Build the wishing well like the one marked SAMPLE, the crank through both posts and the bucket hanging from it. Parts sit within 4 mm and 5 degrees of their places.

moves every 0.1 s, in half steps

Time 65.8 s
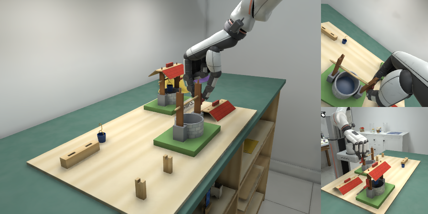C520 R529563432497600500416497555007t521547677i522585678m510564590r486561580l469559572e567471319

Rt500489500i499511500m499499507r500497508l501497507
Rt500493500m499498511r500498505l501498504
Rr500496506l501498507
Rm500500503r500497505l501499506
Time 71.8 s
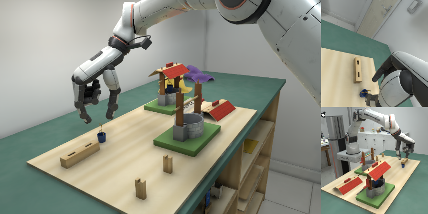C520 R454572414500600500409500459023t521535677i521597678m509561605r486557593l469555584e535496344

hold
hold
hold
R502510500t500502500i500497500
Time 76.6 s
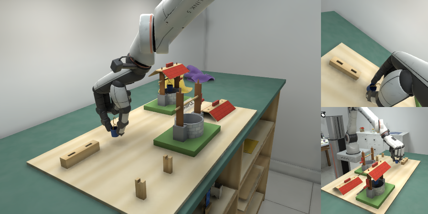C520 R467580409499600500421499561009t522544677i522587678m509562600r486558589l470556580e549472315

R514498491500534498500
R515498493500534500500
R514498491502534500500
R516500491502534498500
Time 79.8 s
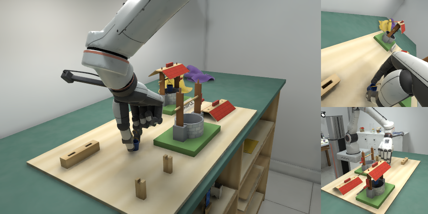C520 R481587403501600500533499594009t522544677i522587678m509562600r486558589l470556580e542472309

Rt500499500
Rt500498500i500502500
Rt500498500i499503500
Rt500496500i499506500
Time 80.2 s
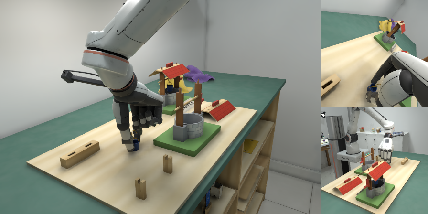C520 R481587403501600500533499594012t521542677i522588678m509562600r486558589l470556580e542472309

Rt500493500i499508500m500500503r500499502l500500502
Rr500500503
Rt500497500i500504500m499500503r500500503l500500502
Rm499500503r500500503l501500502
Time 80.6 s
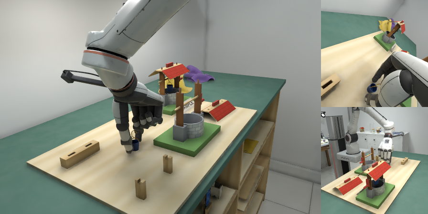C520 R481587403501600500533499594022t521536677i521596678m509562603r486558592l469556583e542472309

hold
Rl501499501
hold
hold
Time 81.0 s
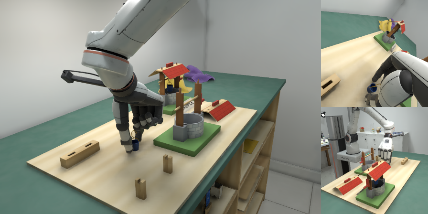C520 R481587403501600500533499594023t521536677i522597678m509562605r486557594l470555584e542472309

hold
hold
hold
R500496500497498495500
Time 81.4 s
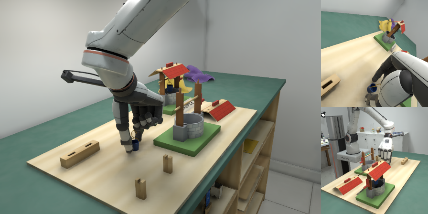C520 R481587403501600500533499594023t521536677i522597678m509562605r486557594l470555584e542472309

R498496500495496487500
R494496501494492481500
R492496502493488475500
R492496502492488471500
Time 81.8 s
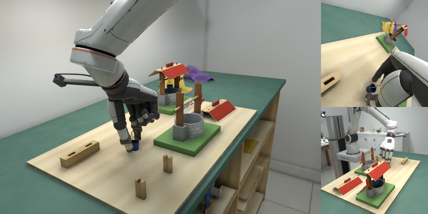C520 R480586403515599496527500596023t521536677i522597678m509562605r486557594l470555584e537475312

R492498500492488469500
R490500500494488469500
R490502500493486467500
R492504500495486466500
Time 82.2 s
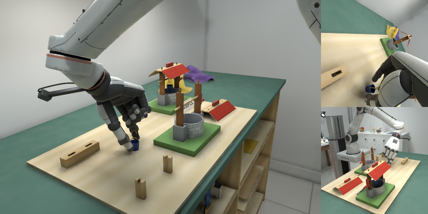C520 R479586403539592493518500598023t521536677i522597678m509562605r486557594l470555584e528481317

R494504499496486468500
R493506497496488468500
R495506497498488468500
R495508497500486467500
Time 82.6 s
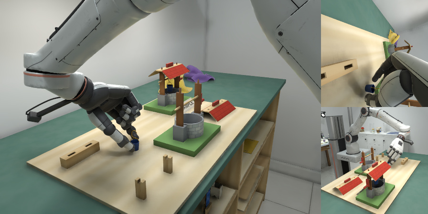C520 R478586403560580495508500600023t521536677i522597678m509562605r486557594l470555584e519488319

R495508497500486467500
R498510498500488469500
R500508498501490473500
R502506498500492480500
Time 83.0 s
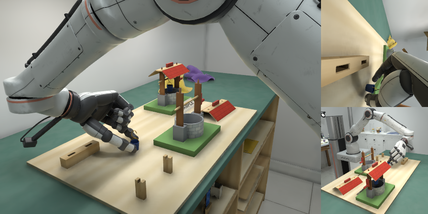C520 R478587403577564501499500600023t521536677i522597678m509562605r486557594l470555584e511495320

R504504497500494488500
R502502498501498494500
R502500500500500498500
hold
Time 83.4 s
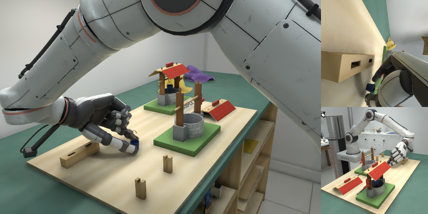C520 R479588403581559503496500600023t521536677i522597678m509562605r486557594l470555584e510497321

hold
hold
hold
hold
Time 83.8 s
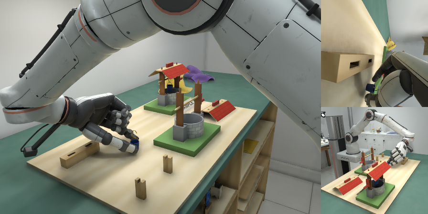C520 R479588403581559503496500600023t521536677i522597678m509562605r486557594l470555584e510497321

hold
hold
hold
hold
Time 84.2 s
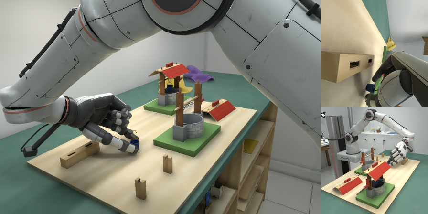C520 R479588403581559503496500600023t521536677i522597678m509562605r486557594l470555584e510497321

hold
hold
hold
hold
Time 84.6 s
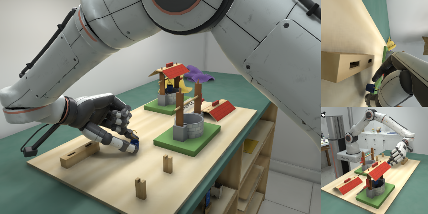C520 R479588403581559503496500600023t521536677i522597678m509562605r486557594l470555584e510497321

hold
R504498497500492500500t500502500i500499500
R505498493500486500500t500504499i500497499m500500498r500500498l500500499
R504498491500484500500t500503500i500497500m500500501r499500500l500500501
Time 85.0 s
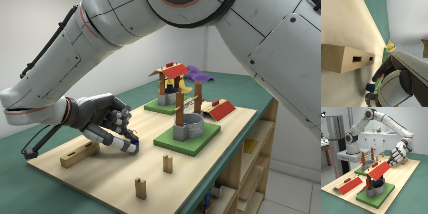C520 R479588402581559507491500600021t521537677i522596678m509562605r486557593l470555584e511495319

R503498495500486500500t500503499m500500499r500500499l500501500
R504498497i500499500m500500498r500500498l500501498
Rt500499500i499499500m500500501r500500501l501500500
Rt500499501
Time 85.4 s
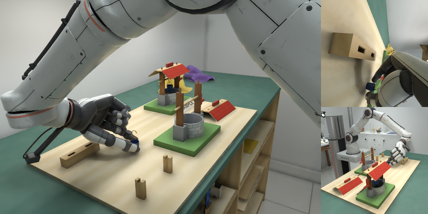C520 R479588402580558512485500599017t521540676i522594678m509562603r486557592l470556583e513492317

Rt500500501i500498500
Rt500504500i500494500
Rt500506500
Rt500505500i500494500
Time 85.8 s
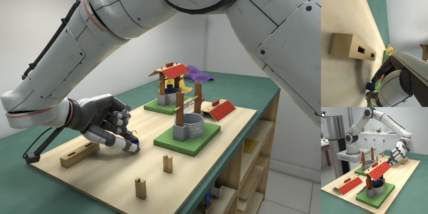C520 R479588402580559512485500599012t521543677i522590678m509561605r486557594l470555584e513492317

Rt500505500i501494500
Rt500505500i501494500
Rt500503499i500497499m500500499r500500499l500500499
Rt500502499m500500497r500500497l500500498
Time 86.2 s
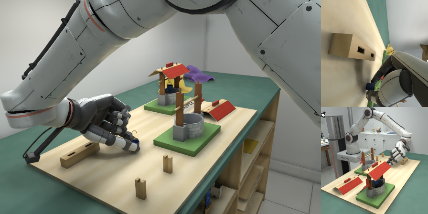C520 R479588402580559512485500599008t521545677i522587679m509562605r486557594l470555584e513492317

Rm500500496r500500496l500501497
Rm500500496r500501497
hold
hold
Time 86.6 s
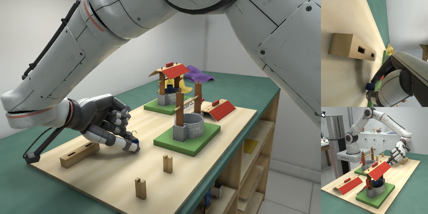C520 R479588402580559512485501599009t521544677i522587678m509562601r486558590l470556581e513492317

hold
hold
hold
hold
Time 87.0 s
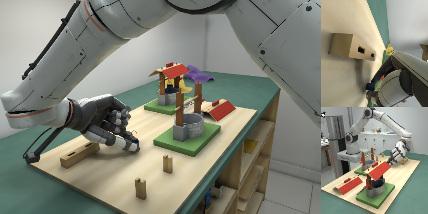C520 R479588402580559512485501599009t521544677i522587678m509562601r486558590l470556581e513492317

R502486502500502500500
R505472505500506500500
R513462516500516500500
R526460525500524500500
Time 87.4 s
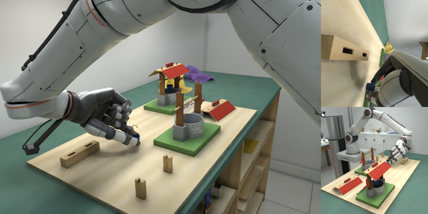C520 R480583403581559507491500600009t521544677i522587678m509562601r486558590l470556581e513493319

R536460538500530500500
R544458546500536500500
R549462551500538500500
R553466552500536498500
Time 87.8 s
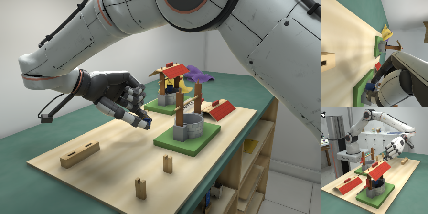C520 R489574412579560487516500599009t521544677i522587678m509562601r486558590l470556581e514498327

R555472550500536498500
R559474549500536498500
R562478545500536498500
R565482540502536498500
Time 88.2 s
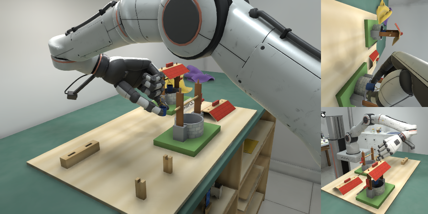C520 R501569421572560465543501590009t521544677i522587678m509562601r486558590l470556581e515508339

R562492526502530498500
R557500511500524498500
R544504495500514498500
R530508488500506498500
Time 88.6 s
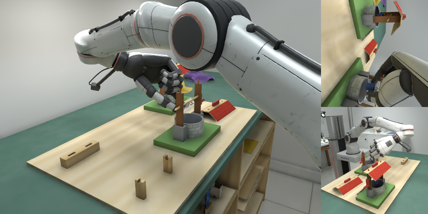C520 R512568424565560453559501581009t521544677i522587678m509562601r486558590l470556581e519512346

R516506489t501503499m500500499r500500499l501500499
hold
hold
hold
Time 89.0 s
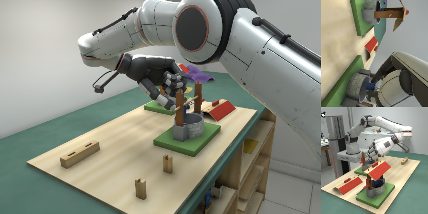C520 R514569422565559452559500581009t522544677i522587678m509562600r486558589l470557580e520510345

R509496494499500496500
R516496491
R518498488500500498500
R518500488
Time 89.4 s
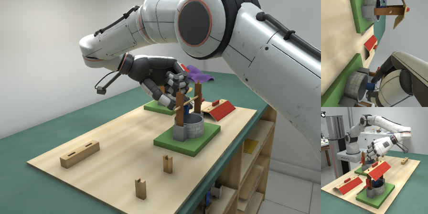C520 R516569421566558452559499581009t522544677i522587678m509562600r486558589l470557580e521507344

R514504489500502500500
R509504494500504500500
R505508495500504500500
R504508497
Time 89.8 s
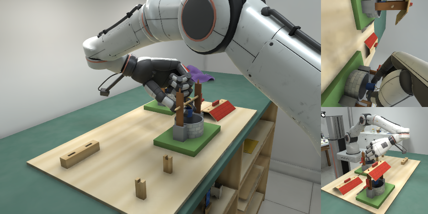C520 R518571419565558450561499579009t522544677i522587678m509562600r486558589l470557580e522506344

R502504498500502498500
hold
hold
hold
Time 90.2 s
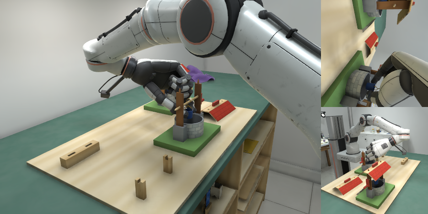C520 R518571419565557450562499579009t522544677i522587678m509562600r486558589l470557580e521507345

Rt500501500i500499500
Rt501500500i500499500
Rt500499500i500501500
Rt500498500i500502500
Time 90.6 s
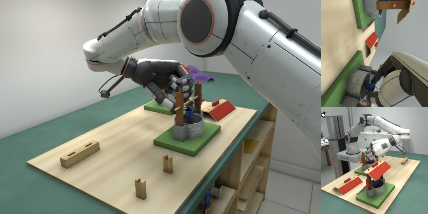C520 R518571419565557450562499579010t522543677i522587679m509562600r486558589l470557580e521507345

Rt500498500i500503500
Rt500497500i499504500
Rt500497500i499505500m500500502r500500502l500500502
Rm500500503r500500503
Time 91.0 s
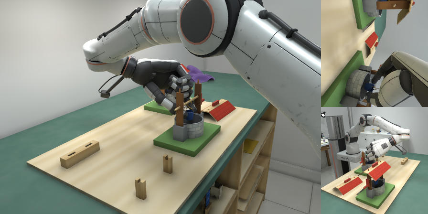C520 R518571419565557450562499579016t522540677i522591678m509562601r486558589l470556581e522507345

Rm500500503r500500503l500500502
Rm500500503r500500503l500499502
hold
hold
R496496503l501500501
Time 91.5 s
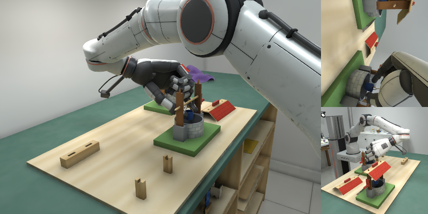C520 R518571419565557450562499579018t522539677i521594679m509562605r486557594l469555584e522507345

R489488506
R482484512t500496500i500504500
R480484512
R484486509
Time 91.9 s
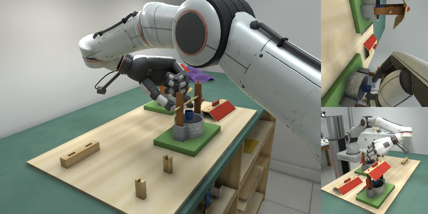C520 R515569422565557450562499579022t521536677i522596679m509562605r486558594l470556585e519512346

hold
Rt500499500
hold
hold
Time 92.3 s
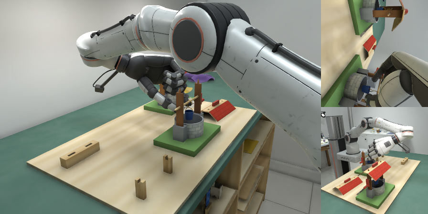C520 R514568423565557450562499579024t521535677i522597679m509562605r486558594l470556585e519514347

R500486500503496504500t500501500i500499500
R496472501503490505500
R494458501506484509500
R495454505508478511500
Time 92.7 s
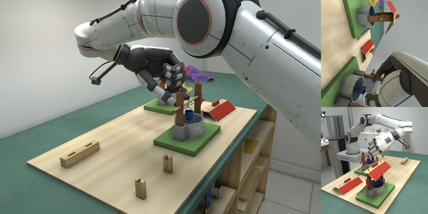C520 R513562424567561457554499584023t521536677i522597679m509562605r486558594l470556585e520507344

R500446508511474514500
R503442514512472518500
R510442518510470520500
R517450523508470521500
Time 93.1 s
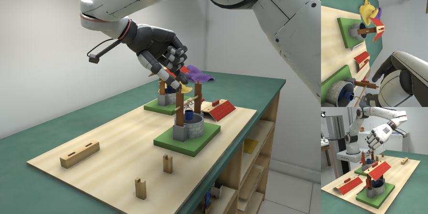C520 R514551429566571476535499594022t521536677i522596679m509562605r486558594l470556585e528491334

R524456530508470521500
R530462535508470521500
R534470538508468521500
R540480539506468521500
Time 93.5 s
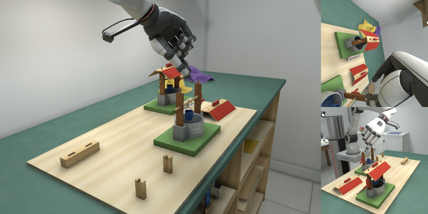C520 R520545438558581493513499599022t521536677i522596679m509562605r486558594l470556585e540479325

R543490540504470522500
R543498540504470522500
R545506540502470522500
R546512538502470522500
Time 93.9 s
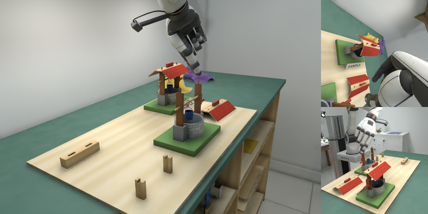C520 R528546447546589505491499600022t521536677i522596679m509562605r486558594l470556585e551473319

R546516536500470522500
R546520534500470520500
R544524534500470520500
R542528534498472519500
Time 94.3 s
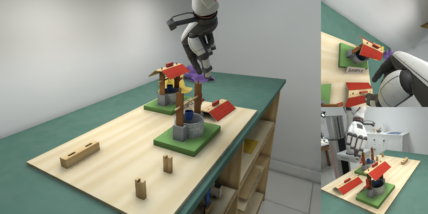C520 R536552455530595512469498595022t521536677i522596679m509562605r486558594l470556585e559472318

R541530532496472519500
R541532530495472517500
R541534530495474517500
R539538529493472518500
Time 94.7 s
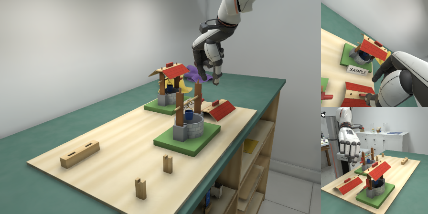C520 R543559462515598512450497587022t521536677i522596679m509562605r486558594l470556585e564474325

R536542527491472518500
R534544528489470518500
R529542525491472516500
R524540520491476514500
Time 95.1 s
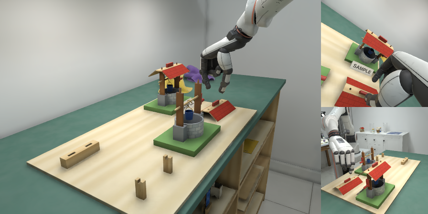C520 R549568467502600507433496574022t521536677i522596679m509562605r486558594l470556585e570482339

R517532513492480512500
R512522508495486507500
R507510503497492505500
hold
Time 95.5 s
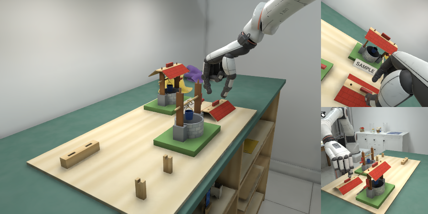C520 R551573469496600503427495568022t521536677i522596679m509562605r486558594l470556585e573489347

R500500498
hold
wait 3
R499498496
hold
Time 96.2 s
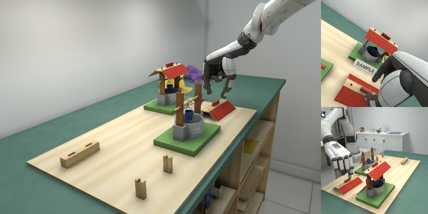C520 R551573469496600503427495568022t521536677i522596679m509562605r486558594l470556585e574489347

hold
R500500498t500501500i500498500
R500508498t500505500i500493500
R502518498500498498500t500505500
